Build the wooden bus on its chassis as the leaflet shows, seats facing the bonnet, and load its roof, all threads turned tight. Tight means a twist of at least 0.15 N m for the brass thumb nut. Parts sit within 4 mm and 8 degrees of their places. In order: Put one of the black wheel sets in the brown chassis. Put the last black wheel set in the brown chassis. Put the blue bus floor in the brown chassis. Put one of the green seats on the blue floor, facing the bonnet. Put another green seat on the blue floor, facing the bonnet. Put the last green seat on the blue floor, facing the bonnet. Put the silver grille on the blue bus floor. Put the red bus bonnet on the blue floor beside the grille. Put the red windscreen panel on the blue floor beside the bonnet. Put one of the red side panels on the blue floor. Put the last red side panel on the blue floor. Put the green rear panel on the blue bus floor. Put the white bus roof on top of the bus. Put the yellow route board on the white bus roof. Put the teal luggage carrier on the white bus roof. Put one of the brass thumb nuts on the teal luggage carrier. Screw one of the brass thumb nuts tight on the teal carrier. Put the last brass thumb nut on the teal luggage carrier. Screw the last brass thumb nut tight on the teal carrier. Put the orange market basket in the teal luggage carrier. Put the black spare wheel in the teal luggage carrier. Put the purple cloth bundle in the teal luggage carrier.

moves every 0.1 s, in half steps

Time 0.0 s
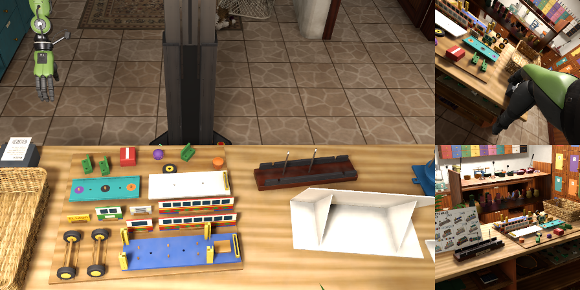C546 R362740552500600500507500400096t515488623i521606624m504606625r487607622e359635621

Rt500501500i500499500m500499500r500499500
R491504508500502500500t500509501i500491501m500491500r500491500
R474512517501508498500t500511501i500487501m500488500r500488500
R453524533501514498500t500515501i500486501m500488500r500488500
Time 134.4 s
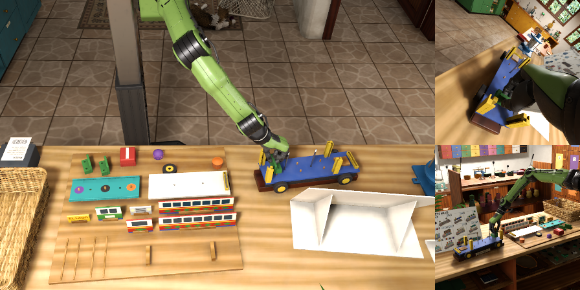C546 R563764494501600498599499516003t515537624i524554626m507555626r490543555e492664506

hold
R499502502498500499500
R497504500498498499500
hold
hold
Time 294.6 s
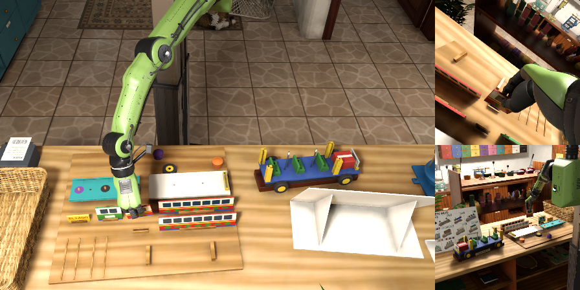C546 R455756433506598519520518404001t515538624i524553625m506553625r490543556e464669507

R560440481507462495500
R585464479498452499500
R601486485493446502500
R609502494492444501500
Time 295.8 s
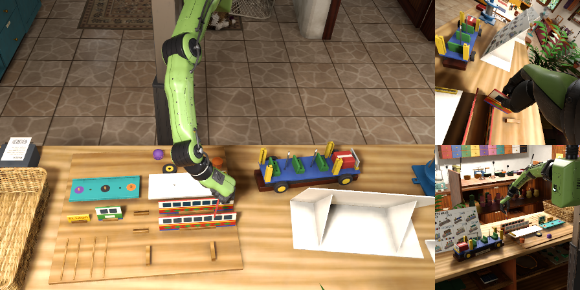C546 R518749442496599512598506482001t515538624i524553625m506553625r490543556e485660497

R591478564509452489500
R585476567512454489500
R582472570512458489500
R581470571514464491500
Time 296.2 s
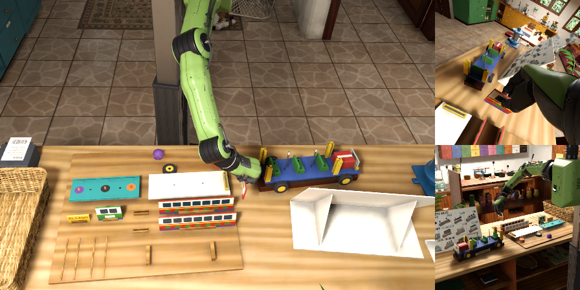C546 R534744455498598518599500512001t515538624i524553625m506553625r490543556e493655495

R582470570514470493500
R585472567511478496500
R589474562508484497500
R594476556501490498500
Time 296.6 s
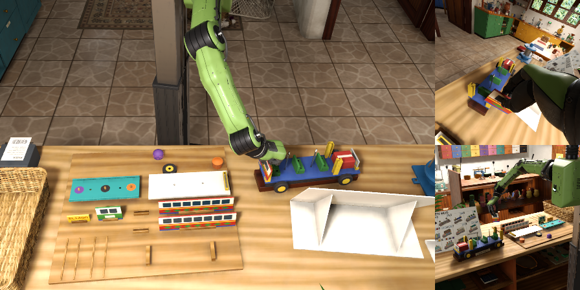C546 R555738471497597526595495530001t515538624i524553625m506553625r490543556e501649494

R597480553497496500500
R600480553493500499500
R596478555494506498500
R592472559498510499500
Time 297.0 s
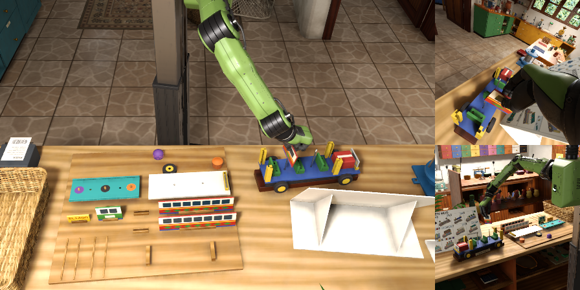C546 R573734481497597522595496530001t515538624i524553625m506553625r490543556e510642494

R581470563502512501500
R560472556504512501500
R540478543506510500500
R520486523506506500500
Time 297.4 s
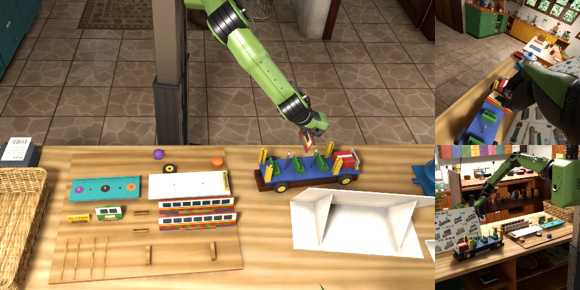C546 R587728493498597525598496522001t515538624i524553625m506553625r490543556e516636495

hold
R500498500501502498500
R500500500
hold
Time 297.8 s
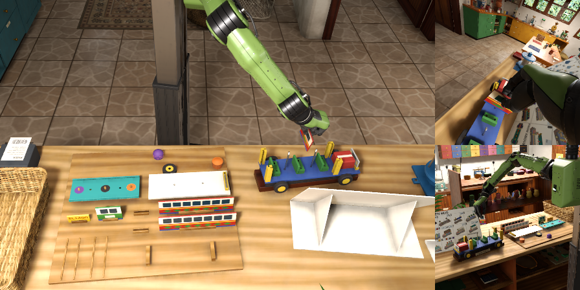C546 R587728493499597526598496521001t515538624i524553625m506553625r490543556e515636495

B501500501
B510500507
B525500518
B538501524
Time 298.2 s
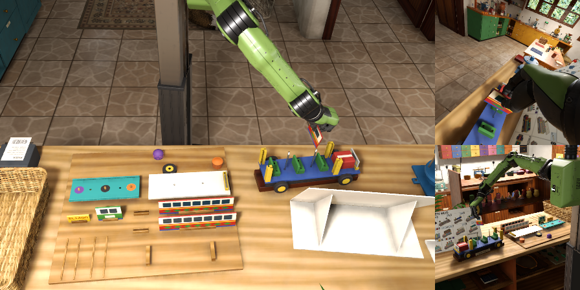C546 R595727497499597526597495524001t515538624i524553625m506553625r490543556e525636496

R517506502 B544500524
B540500521
B526500513
hold
